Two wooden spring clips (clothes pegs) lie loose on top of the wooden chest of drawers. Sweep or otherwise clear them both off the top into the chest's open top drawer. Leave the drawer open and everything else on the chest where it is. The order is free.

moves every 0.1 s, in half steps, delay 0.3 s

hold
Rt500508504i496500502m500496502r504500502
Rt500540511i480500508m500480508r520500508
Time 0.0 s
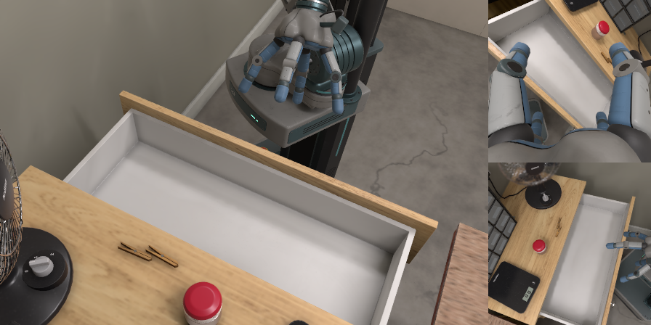C553 R526653412482573434406508534160t500407658i593500658m500593658r407500658e524633510

Rt500574507i455500511m500455511r545500511
Rt500596488i443500508m500443508r557500508
Rt500582474i450500503m500450503r550500503
Rt500548477i470500499m500470499r530500499
hold
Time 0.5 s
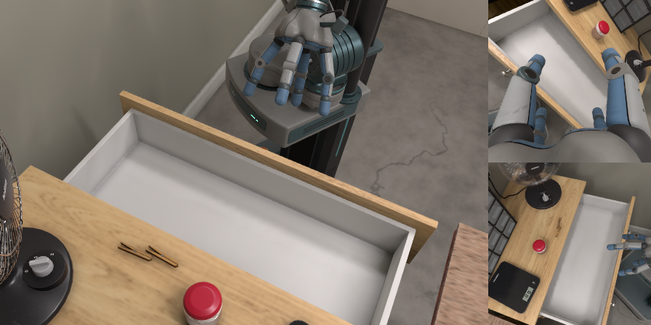C553 R526653412482573434406508534110t500446669i575500665m500575665r425500665e524633511

Rm500495499
Rt500505496m500496499
R495500495
R486500488498502498500t500504497m500495499
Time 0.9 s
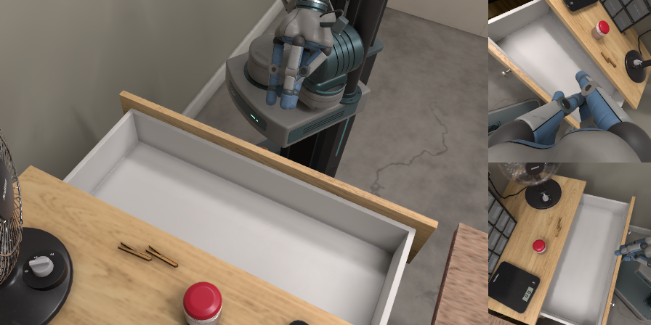C553 R526653412482573434406508534000t500521648i527500668m500534669r473500668e524633511

R470500474497504494500t500503497m500497499
R452500458495508493500
R436502444495510491500
R427506437493510491500t500504497m500496499
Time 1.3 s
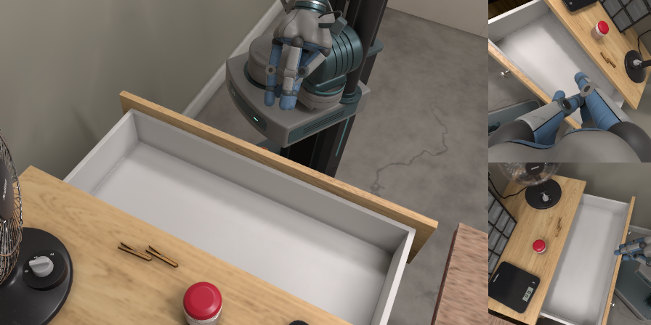C553 R525653411482573434407508535000t500522648i525500668m500534669r474500668e523633510

R423510434492510489500t500504497m500495499
R423514434492510489500m500496499
R425518437492512489500t500503497
R428524443492510489500e431430497
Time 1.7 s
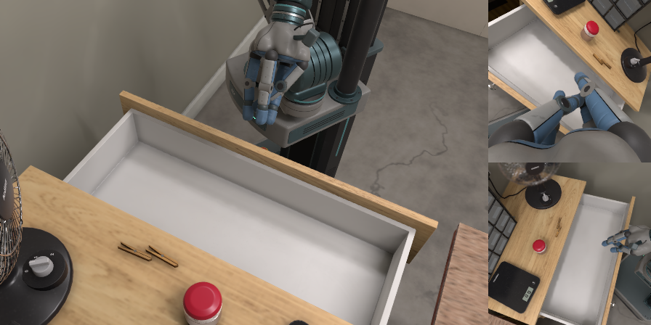C553 R512653400483572433410515540000t500522647i525500668m500534668r474500668e509632502

R431530449490510489500t500503497e484424514
R429542453484510488500e504430512
R431550453476512485500m500496499e485430492
R430560457474512483500e480432470
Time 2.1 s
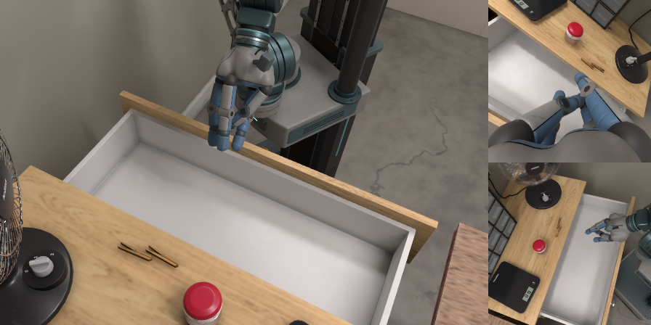C553 R496657387482570431415524546000t500522647i525500668m500534668r474500668e489622497

R435564464478510483500e494444452
R446566473482510484500e500462441
R455558478486508486500e496478440
R466544486491506491500t500503497e494490452
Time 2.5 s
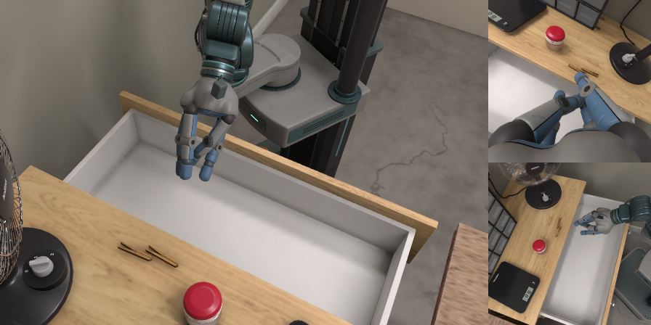C553 R481667377482562424422538550000t500522646i525500668m500533668r474500668e487606494

R481526492495504495500e494496471
R493510495m500497499
hold
hold
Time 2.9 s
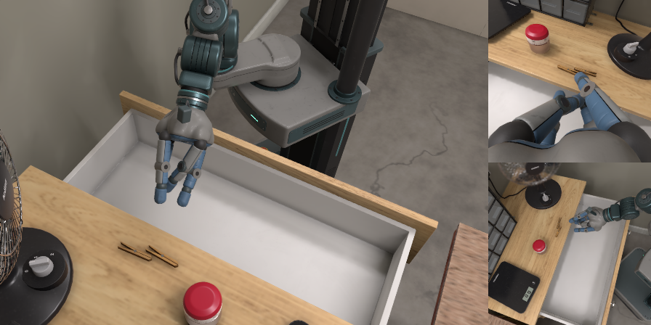C553 R471679372483557419430550550000t500523646i525500668m500533668r474500668e487601483

R500500500
R497500496
R494502487
R488502469
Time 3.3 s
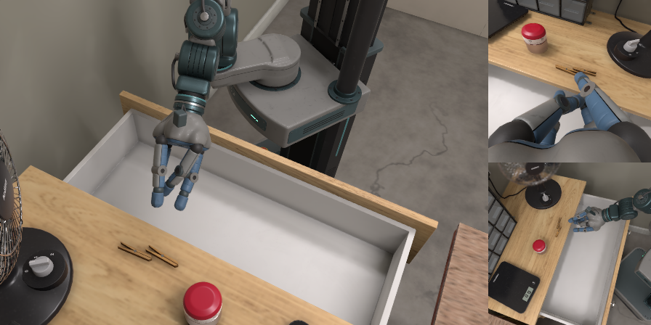C553 R470681371483556419431551550000t500523646i525500668m500533667r474500668e486600481

R479504446
R470504427
R464504414
R464504412
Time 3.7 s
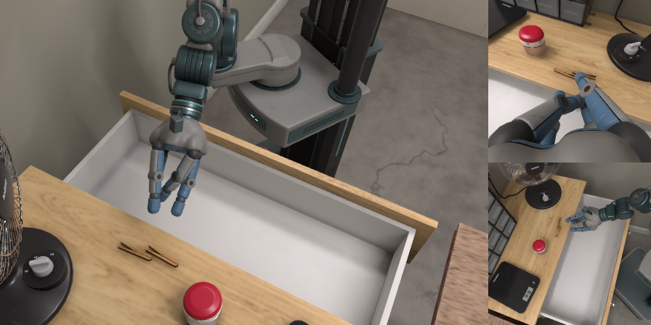C553 R469681367483556419430551550000t500523646i525500668m500533667r474500668e486600478

R467506416e480522424
R470512429
R480522452
R493530475
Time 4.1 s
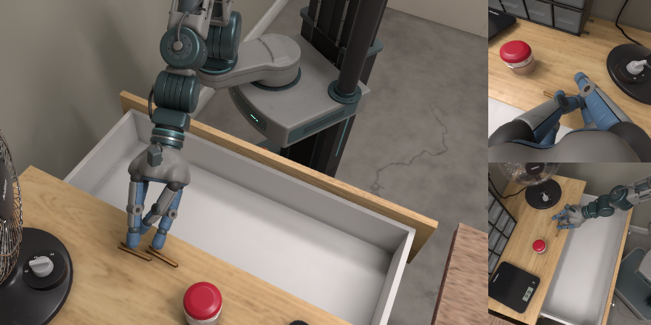C553 R461682349483557419430551551000t500523646i525500668m500533667r474500668e484602461

R499532494
R504526512
R514516528
R522506543
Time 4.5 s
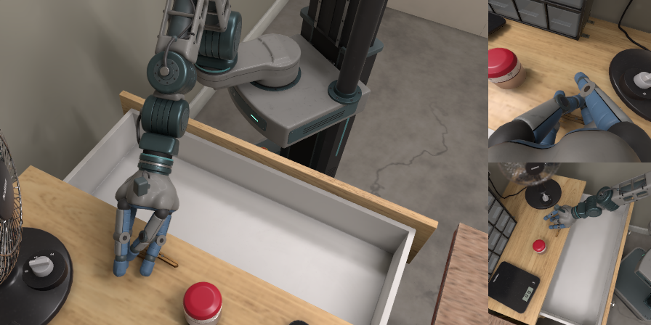C553 R458687340483557419430551550000t500523646i525500668m500533667r474500668e481606450

R525504551m500497499
R527504553t500502498m500496499
R527504555
R527502555m500497499
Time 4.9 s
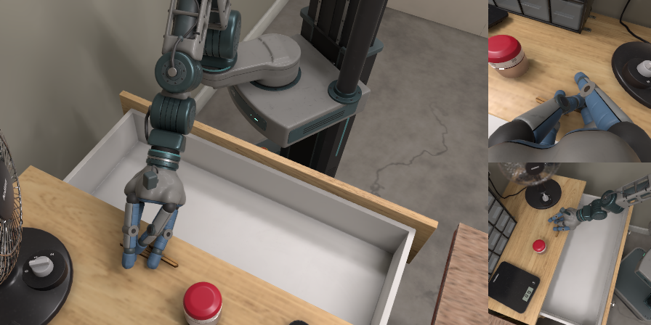C553 R461690346483556419430551550000t500523646i525500668m500532667r475500668e481606451

R525502555r498500500
R525500553m500498499
R523492549e501494552
R522476543t500502498m500498500r498500501e496496563
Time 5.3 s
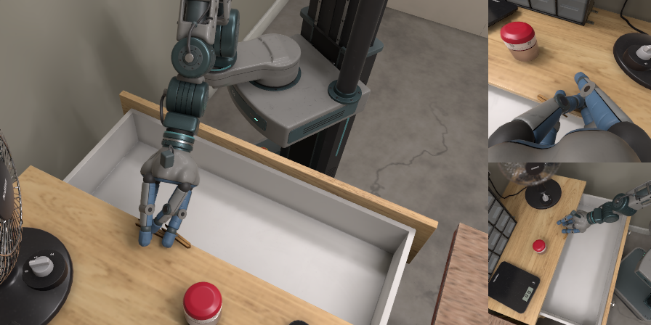C553 R466690357483556419430551550000t500522646i525500668m500532666r476500667e484603460

R520448542m500498500r500500501e496494579
R521430538e494494592
R521422538t500502498
R517426536r500500499
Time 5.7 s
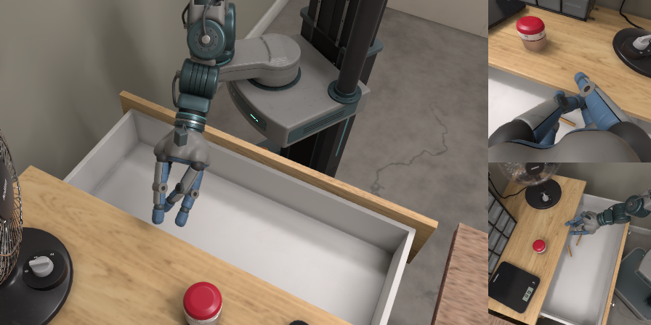C553 R471686368483556419430551550000t500523645i525500668m500533666r473500668e485601471

R513446524r501500500
R508470513t500504497
R503486506
hold
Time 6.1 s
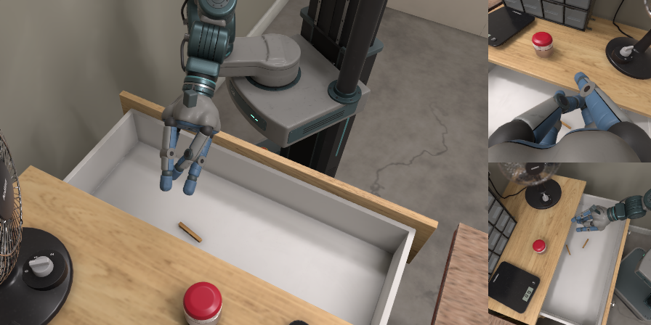C553 R475671375483556419430551550000t500523645i525500668m500533667r474500668e484600490

Rt500503497
hold
Rm500498499
hold
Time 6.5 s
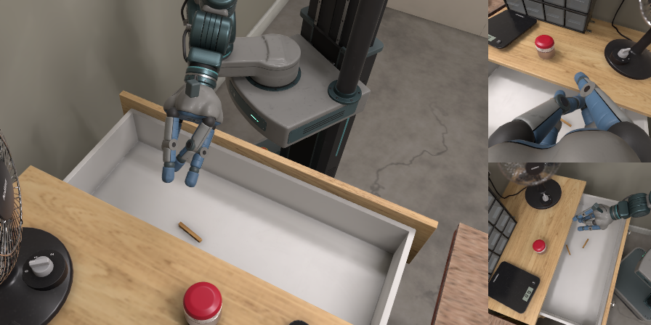C553 R476668377483556419430551550000t500524645i525500668m500534667r475500668e483601494

hold
hold
Rt500502498m500497500
hold
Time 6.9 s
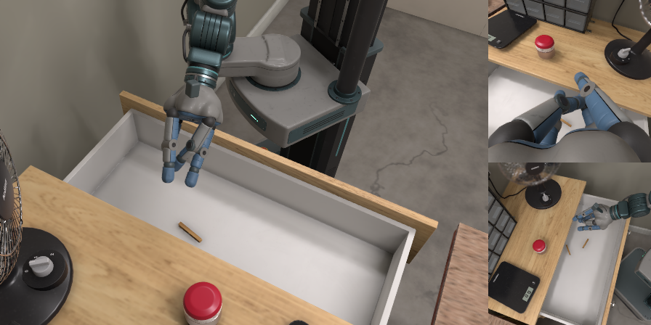C553 R476668377483556419430551550000t500524644i525500668m500534666r475500668e483601494

hold
hold
hold
hold
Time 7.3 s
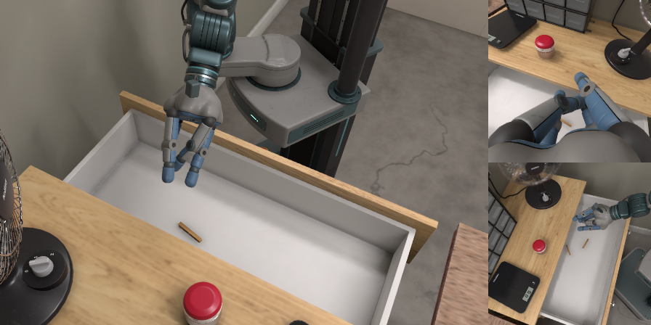C553 R476668377483556419430551550000t500524644i525500668m500534666r475500668e483601494

done
